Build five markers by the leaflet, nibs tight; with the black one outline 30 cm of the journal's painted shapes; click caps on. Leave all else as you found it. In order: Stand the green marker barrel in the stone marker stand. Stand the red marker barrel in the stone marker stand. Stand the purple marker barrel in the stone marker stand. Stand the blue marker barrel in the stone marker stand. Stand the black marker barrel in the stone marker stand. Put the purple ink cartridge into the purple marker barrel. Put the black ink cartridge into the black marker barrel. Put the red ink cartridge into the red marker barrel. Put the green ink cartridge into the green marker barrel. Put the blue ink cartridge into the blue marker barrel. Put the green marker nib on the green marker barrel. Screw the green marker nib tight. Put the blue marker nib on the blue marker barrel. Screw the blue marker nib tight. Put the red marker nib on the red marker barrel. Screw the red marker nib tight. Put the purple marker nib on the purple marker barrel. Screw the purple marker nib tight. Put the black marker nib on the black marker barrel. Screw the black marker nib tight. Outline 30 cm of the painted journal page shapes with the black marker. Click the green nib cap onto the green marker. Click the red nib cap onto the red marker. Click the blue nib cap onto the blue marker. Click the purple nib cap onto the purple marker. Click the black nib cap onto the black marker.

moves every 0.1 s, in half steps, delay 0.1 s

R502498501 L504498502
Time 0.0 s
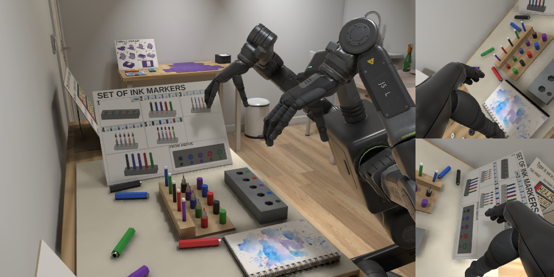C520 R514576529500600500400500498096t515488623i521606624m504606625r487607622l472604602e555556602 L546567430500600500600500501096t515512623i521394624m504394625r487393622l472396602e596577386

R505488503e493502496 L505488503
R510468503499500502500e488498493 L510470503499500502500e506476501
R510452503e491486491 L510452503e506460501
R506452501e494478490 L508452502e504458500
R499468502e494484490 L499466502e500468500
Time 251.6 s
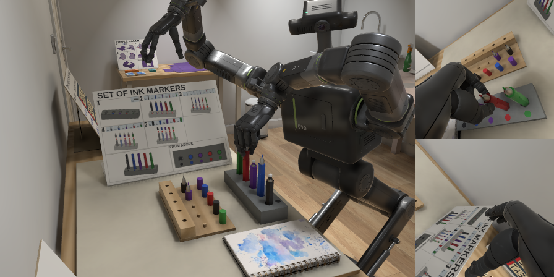C520 R465541547500600500419500441096t515488623i521606624m504606625r487607622l472604602e491547617 L526599489500600500588500548004t516467624i516441625m507455563r490458556l478458551e583531432

L503498499500604500500
L503498499502600501500
L503498499502594501500e532560463
L501498498502590501500
L501498498500590500500e493570480
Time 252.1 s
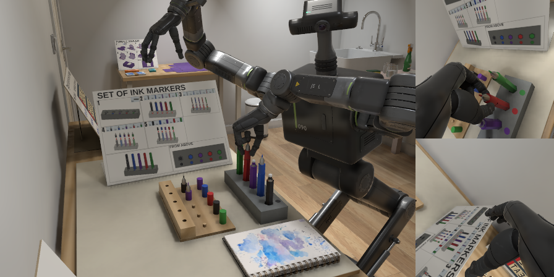C520 R465541547500600500419500441096t515488623i521606624m504606625r487607622l472604602e491547617 L526599489499600499592500461004t516467624i516441625m507455563r490458556l478458551e596547416

L503500499500590500500
L503500499501596498500
L502498501500604500500
L502498501500610500500e427544529
L502498501499610502500
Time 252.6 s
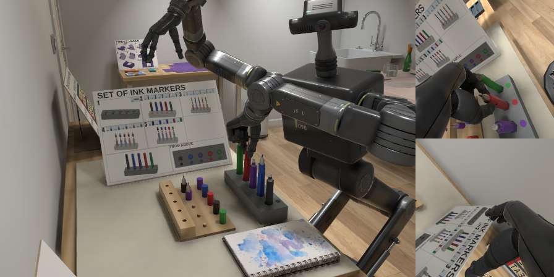C520 R465541547500600500419500441096t515488623i521606624m504606625r487607622l472604602e491547617 L526599489500600500535500406004t516467624i516441625m507455563r490458556l478458551e589563415

L503498499499610502500
L503500499497610501500e415512559
L503500499498612499500
L503498499497610501500e428472568
L502498501497610501500e444438569
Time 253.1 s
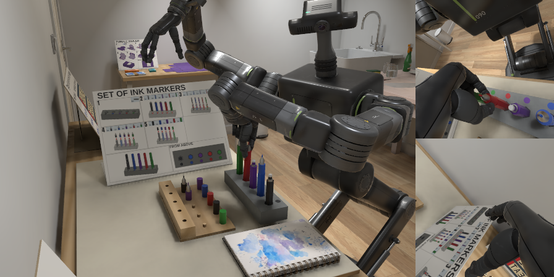C520 R465541547500600500419500441096t515488623i521606624m504606625r487607622l472604602e491547617 L526599489499600501443500418004t516467624i516441625m507455563r490458556l478458551e569569427

L503498499497610501500e456410572
L503498499497610501500t502486496i502513496e469402574
L503498499497610501500t501492498i500508498r500499499e477408574
L501498498497602501500t501493498i500506498r500499500e485426565
L503498499500586500500i501508498e495442550
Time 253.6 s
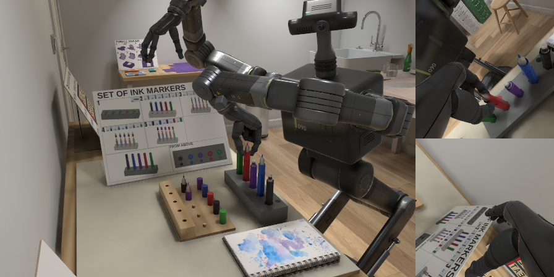C520 R465541547500600500419500441096t515488623i521606624m504606625r487607622l472604602e491547617 L526599489499600500400499500004t516467624i516440626m507455563r490457556l478458551e559549444

L503498499500562500500t500496499i501505499
L503498499500532500500t500499500i500501500e500482516
Lt500501500i500499500r500501500
L503498499499502502500t500501500i500499500
L502500501499488502500t500502500i500498500
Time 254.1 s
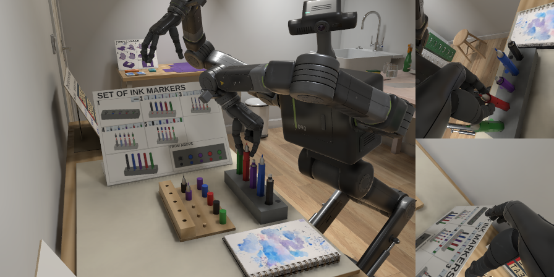C520 R465541547500600500419500441096t515488623i521606624m504606625r487607622l472604602e491547617 L526599489500600500410500544006t516468625i515439626m507455562r490457556l478458551e559541451

L502498501500464500500t500502500i500497500
L503498499502436501500t500504500i500496500
L504498497502412501500t500502500m500500502r500501502l500501501e515508469
L504498497502396501500m500501507r500501504l501502505
L503498499502390501500t499500500m500501509l500501503
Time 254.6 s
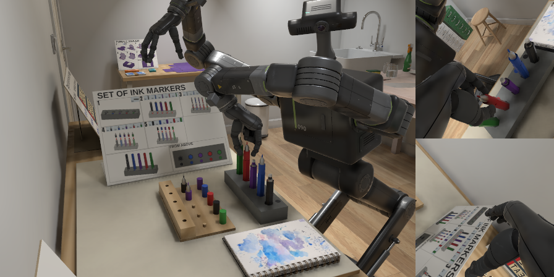C520 R464541547500600500419500441096t515488623i521606624m504606625r487607622l472604602e491547617 L526600489499600500400499506012t516472625i516434626m507455563r490458556l478458551e561542448

Re499502502 L503498499502388501500r500501506l501502505e540530431
L503498499503390499500m499499504l500501504e547540423
L503498499503390499500m499500502r500501505e558546420
L503498499502390501500i499500499m500500502r500500502
L503496499502390501500r500500502l500500502e580492441
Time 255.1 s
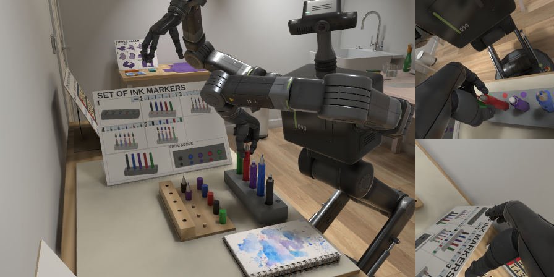C520 R465541547500600500419500441096t515488623i521606624m504606625r487607622l472604602e491547617 L526600489500600499438499422012t515472625i516434626m506456572r490460564l478461558e572549431

L504498500502390501500m500500502
L504498500501390503500e588454468
L503496499501390503500
L502496501501392503500e578412511
L504498502503394504500
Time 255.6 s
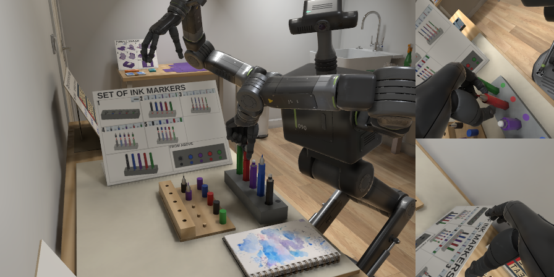C520 R465541547500600500419500441096t515488623i521606624m504606625r487607622l472604602e491547617 L526600489500600499529499404012t515472625i515434625m506456574r490460566l478461560e592541421

L504498502501406503500e552368579
L504496502501428503500
L504496500499448502500
L503498499500458500500
L504498497500460500500
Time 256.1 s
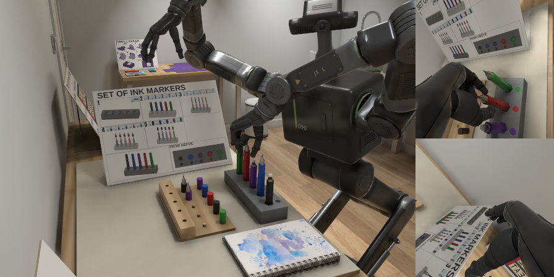C520 R465541547500600500419500441096t515488623i521606624m504606625r487607622l472604602e491547617 L526599489499600500585501448012t515472625i515434625m506456574r490460566l478461560e603513438

L504498497500460500500e504444596
L504498500500462500500e503468561
L503498499500466500500e499490522
L503498499500466500500e498498508
L501498498500464500500e494496511
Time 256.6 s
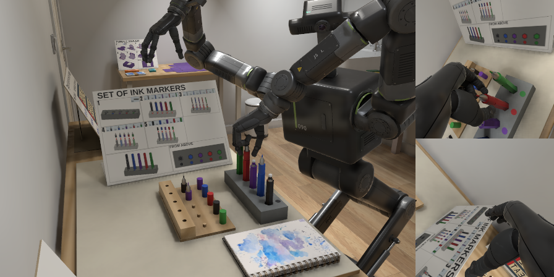C520 R465541547500600500419500441096t515488623i521606624m504606625r487607622l472604602e491547617 L526600489500600500598500478012t515472625i515434625m506456574r490460566l478461560e605503455

L502498501499464502500e492496514
L502498501499466502500e491496513
L502498501500458500500e484500507
L503498499502430501500e466508504
L503498499502404501500e442518502
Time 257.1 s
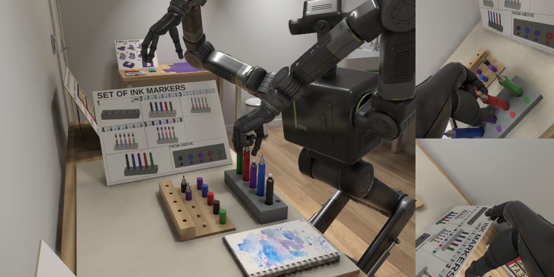C520 R465541547500600500419500441096t515488623i521606624m504606625r487607622l472604602e491547617 L526600489500600500600500510012t515472625i515434625m506456574r490460566l478461560e603502458

L500498500502394501500e420530504
L502498501500390500500e405544503
L502500501501390498500e398558499
L504500500501388498500e397570496
L504500500501388498500e412558511
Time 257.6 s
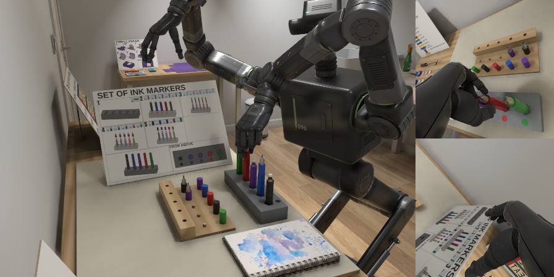C520 R464541547500600500419500441096t515488623i521606624m504606625r487607622l472604602e491547616 L526599489499600500555501583012t515472625i515434625m506456574r490460566l478461560e584510458

L504500500501388498500e420564509
L504498502501390498500e422582492
L504502500501396498500
L505502498501410498500e483496543
L505500498501432498500t500496500i500503500e513446576
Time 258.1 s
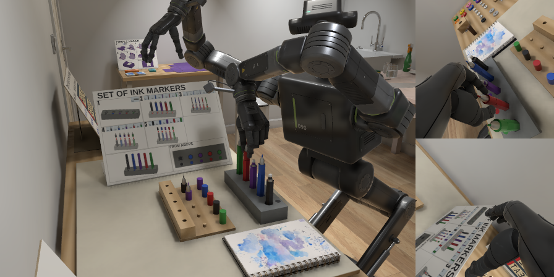C520 R464541547500600500419500441096t515488623i521606624m504606625r487607622l472604602e491547617 L526599489499600500464499593012t515472625i515434625m506456574r490460566l478461560e565527457

L502494501500464500500t500494500i501508501
Li501509501
L501500498502498501500t500495500i501506500
L502500496t500497499
Lt501490497i502509496m500500498r500500498l501500498
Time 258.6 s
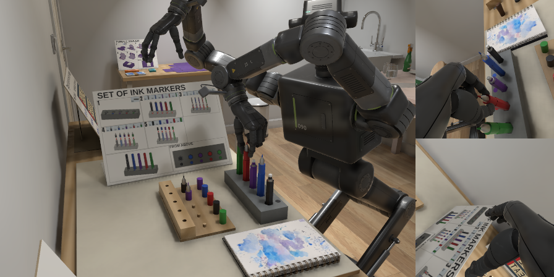C520 R465541547500600500419500441096t515488623i521606624m504606625r487607622l472604602e491547617 L526599489499600500437500578005t515468625i515439627m506456575r490460566l478461560e566520467

Lt501484494i502515494m500500497r500500497
Lt502482494i503517493l501500497
Li503517494m500500497r500500497l501500497
Li503517494m500500497r500500497
L503498499500512500500m500500497l500500498
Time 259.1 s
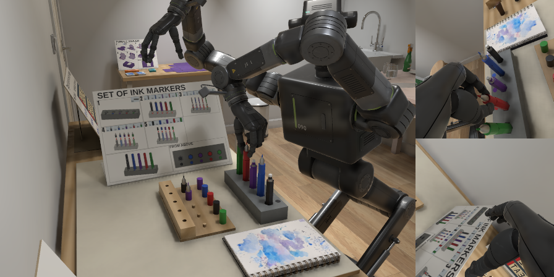C520 R465541547500600500419500441096t515488623i521606624m504606625r487607622l472604602e491547617 L526599489499600500437499577003t515467624i517440625m506456572r490460563l479461557e567520466

L503498499500534500500m500500497r500500497l500500498e494518474
L503498499500562500500e488542443
L503500499500584500500m500500497r500500497l500499498e494542435
L501498498499598502500e519504458
L502498501499604502500m500500497r499499498l500499498
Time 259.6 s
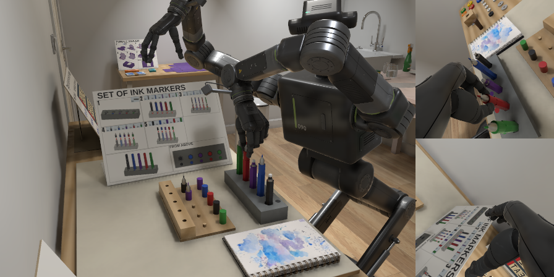C520 R464541547500600500419500441096t515488623i521606624m504606625r487607622l472604602e491547616 L526600489500600501470499595003t515467624i516441625m506456567r491460559l479460554e566526457

L504498502499604502500
L504498500500604500500m500500497
L503498499500604500500m500499498r500499499l500499499
L503498499499604502500
L503498499499604502500
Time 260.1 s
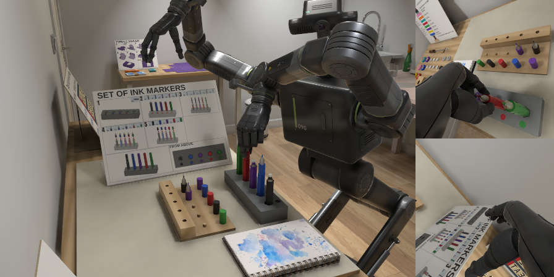C520 R465541547500600500419500441096t515488623i521606624m504606625r487607622l472604602e491547617 L526600489500600500557500582003t515467624i516441625m506456563r490459557l478459552e576526443

L504498500500604500500t503482494r500498499
L503498499500606500500e569556417
L503498499500606500500
L503498499500602500500
L503498499502596501500
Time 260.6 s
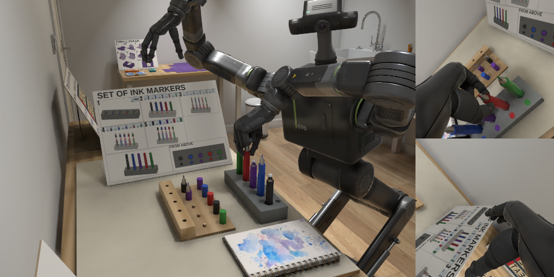C520 R465541547500600500419500441096t515488623i521606624m504606625r487607622l472604602e491547617 L526600489500600499600500504004t516467624i516441626m506455563r490457556l478458551e591538423

L501498498502592501500
L501498498502590501500
L500498500500588500500e478592481
L503500499500588500500e461600492
L503500499500588500500
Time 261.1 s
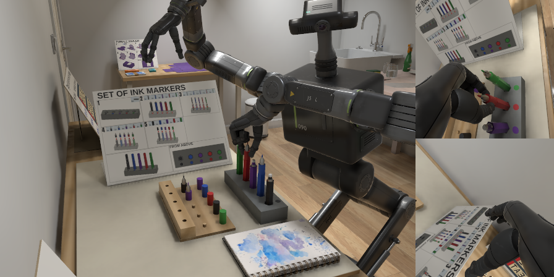C520 R465541547500600500419500441096t515488623i521606624m504606625r487607622l472604602e491547617 L526599489499600500572500431004t516467624i516441626m506455563r490457556l478458551e595556414

L503498499500582500500
L504498502500576500500
L504498500500570500500
L503498499500564500500e454512525
L503498499498556499500t499483494
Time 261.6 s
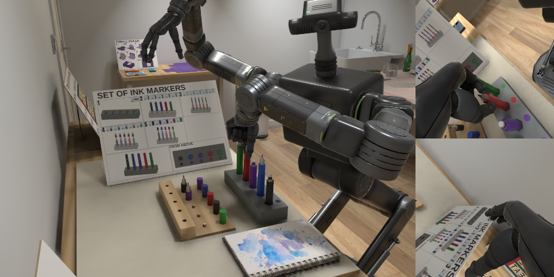C520 R464541547500600500419500441096t515488623i521606624m504606625r487607622l472604602e491547617 L526600489499600500511501401004t518467624i516440626m506455563r490457556l478458551e584570417

L504498500497548501500
L504498500499532502500
L504498500500514500500t496483494
hold
hold
